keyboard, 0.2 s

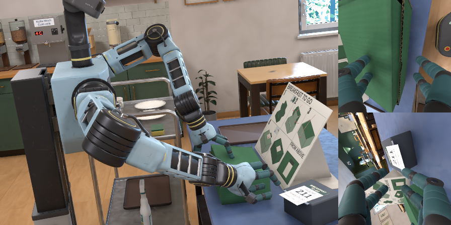R 216 531 1060, 80 44 40, -52 85 11, 25, tips 19 -21 131, 19 20 131, -19 20 131, -19 -21 131. L 99 557 1323, 35 94 1, -94 35 -4, 82, tips 19 46 131, 19 -52 130, -19 -52 130, -19 45 131. Base. Camera 1511, -3 27 96, 99 10 0

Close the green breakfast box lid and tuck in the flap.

R> d9 f1 s5 k7 q3 l1 x1 L> a3 f11 s1 x4 index 0 2 0 middle 0 3 0
